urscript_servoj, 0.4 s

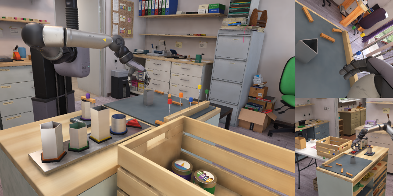R joints 129 64 56 113 -89 -51 24, 507 -172 135, 0 0 -100, 91 42 0, 52, tips 13 7 105, 20 71 105, 5 72 105, -8 34 55. Torso joints 736. Base. Camera 810 -1016 340, -28 92 -28, 95 30 5
servoj([2.2511, 1.1198, 0.9750, 1.9670, -1.5519, -0.8903, 0.4178])
rq_move(92)
set_thumb([0.013, 0.007, 0.105])
set_index([0.020, 0.071, 0.105])
set_middle([0.005, 0.072, 0.105])
set_ring([-0.008, 0.034, 0.055])
set_torso([0.736])
set_base([0.000, 0.000, 0.0000])

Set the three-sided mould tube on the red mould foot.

servoj([2.1057, 0.7957, 1.0567, 1.8468, -1.4861, -0.7560, 0.4077])
rq_move(90)
set_index([0.020, 0.072, 0.105])
set_base([0.000, 0.000, 0.0002])
